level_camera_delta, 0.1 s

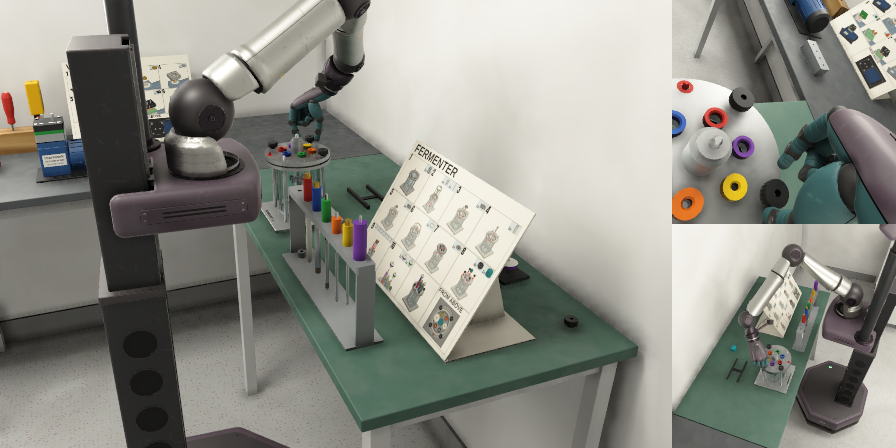R -79 514 1604, 0 100 0, -91 0 41, 23, tips 10 18 124, 15 69 125, 6 44 74, -10 40 66, -21 39 59. Base. Camera 711, 0 43 90, 100 0 0

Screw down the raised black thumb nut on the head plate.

R490500490500500501492t508509500i500500500m500500500r500500500l500500499 B500500500
